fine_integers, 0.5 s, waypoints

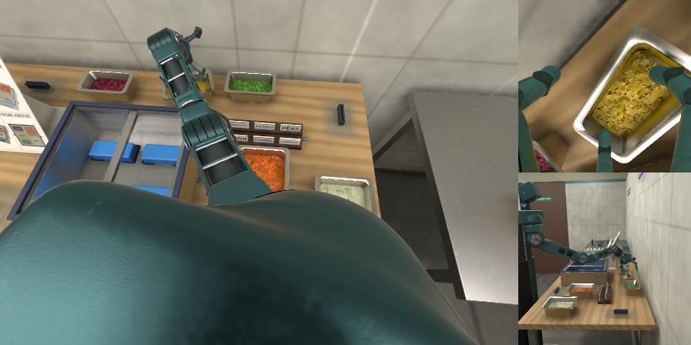R 502 559 81, 23 21 -95, -70 -65 -31, 113, tips 0 -65 152, 56 32 152, -56 32 152. Base. Camera 82 29 645, 35 20 -91, 49 -87 0
50236,55942,8134,-26123,11367,-1807,11291,0,-6485,15242,5612,3240,15214,-5596,3231,15237,0,0,0

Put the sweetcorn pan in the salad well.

50230,55985,6737,-26126,11297,-1809,11995,0,-7085,15242,6112,3540,15214,-6096,3531,15237,3,0,-5
